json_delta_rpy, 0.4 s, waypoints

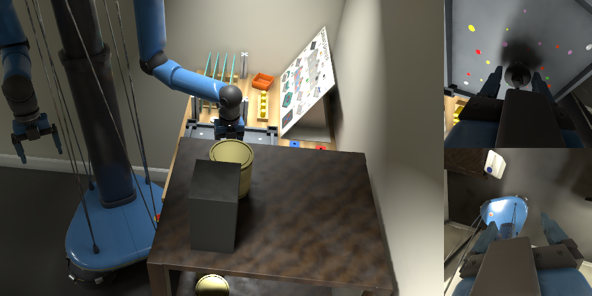R 233 -215 163, 14 0 -99, 0 -100 0, 94. L 335 367 62, 0 1 -100, -25 -97 0, 65. Base. Camera 1264 -96 1043, -66 31 -69, 41 91 2

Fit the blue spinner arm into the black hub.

{"left": {"position": {"x": 2.3, "y": 2.9, "z": 56.4}, "rotation": {"roll": 0.1, "pitch": -0.1, "yaw": -0.5}, "grip": 0.62}, "base": {"forward": 0.0, "left": -0.1, "turn_left": 0.0}}
